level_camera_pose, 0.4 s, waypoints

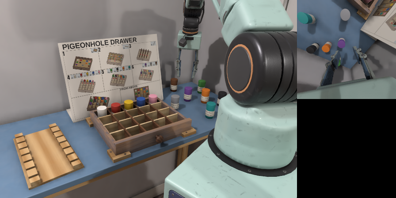R 178 354 1001, 2 99 13, -98 -1 22, 52. Camera 489, 1 44 90, 100 -2 0
R544589500502599513402499522052

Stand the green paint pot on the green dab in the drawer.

R567592518502597523401499513052
